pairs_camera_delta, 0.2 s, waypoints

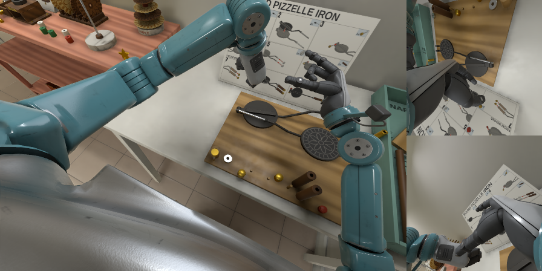R 235 -167 409, -79 -59 19, 61 -70 37, 72, tips 15 -12 123, 15 105 124, 6 44 75. L 127 -190 526, -4 -25 97, -62 -75 -22, 21, tips 15 -22 124, 15 -72 125, 6 -44 74. Base. Head 26 59. Camera 515, 0 -51 -86

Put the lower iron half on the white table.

R: position x=+0 y=+0 z=+0 thumb thumb_x=+0 thumb_y=+0 thumb_z=+0 index index_x=+0 index_y=+0 index_z=+0 middle middle_x=+0 middle_y=+0 middle_z=+0 | L: position x=+5 y=+24 z=+14 rotation rx=-3.2 ry=+3.5 rz=+20.0 grip=-1 thumb thumb_x=+0 thumb_y=+0 thumb_z=+0 index index_x=+0 index_y=+0 index_z=+0 middle middle_x=+0 middle_y=+0 middle_z=+0 | base forward=+0 left=+0 turn_left=+0.0
